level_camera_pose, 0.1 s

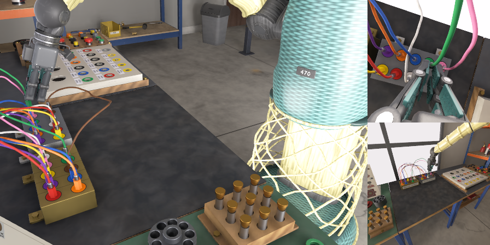R -414 395 822, -33 93 -18, -48 0 88, 8. Base. Camera 531, 0 51 86, 100 0 0
R397599456467593482452500588008 B500500500

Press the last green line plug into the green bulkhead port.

R397603456467593482453500588000
